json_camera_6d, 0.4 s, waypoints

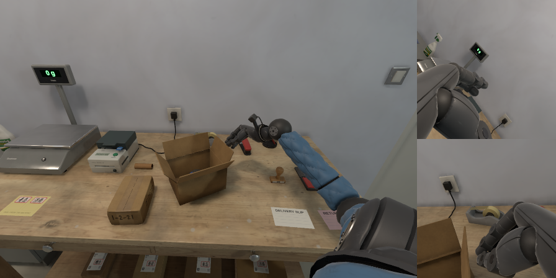R 85 15 754, -73 56 39, 7 -50 86, 0, tips 17 42 123, 24 51 125, 6 50 124, -13 52 121. L -329 -29 198, 56 -27 78, 82 29 -49, 96, tips 17 13 122, 29 -106 124, 6 -107 125, -18 -107 121. Camera 559, 0 -86 -50
{"right": {"position": [0.085, 0.015, 0.754], "rotation": [-0.676, -0.661, -0.326, 0.072, -0.499, 0.863], "gripper": 0.000, "thumb": [0.017, 0.042, 0.123], "index": [0.024, 0.051, 0.125], "middle": [0.006, 0.050, 0.124], "ring": [-0.013, 0.052, 0.121]}, "left": {"position": [-0.329, -0.029, 0.198], "rotation": [0.093, -0.916, -0.390, 0.820, 0.292, -0.492], "gripper": 0.096, "thumb": [0.017, 0.013, 0.122], "index": [0.029, -0.106, 0.124], "middle": [0.006, -0.107, 0.125], "ring": [-0.018, -0.107, 0.121]}}

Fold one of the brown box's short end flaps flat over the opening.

{"right": {"position": [0.027, 0.036, 0.738], "rotation": [-0.690, -0.615, -0.381, -0.033, -0.498, 0.866], "gripper": 0.000, "thumb": [0.017, 0.043, 0.122], "index": [0.024, 0.050, 0.124], "middle": [0.006, 0.050, 0.123], "ring": [-0.013, 0.052, 0.121]}, "left": {"position": [-0.329, -0.029, 0.198], "rotation": [0.093, -0.915, -0.392, 0.820, 0.293, -0.491], "gripper": 0.096, "thumb": [0.017, 0.013, 0.122], "index": [0.029, -0.106, 0.124], "middle": [0.006, -0.107, 0.125], "ring": [-0.018, -0.107, 0.121]}}
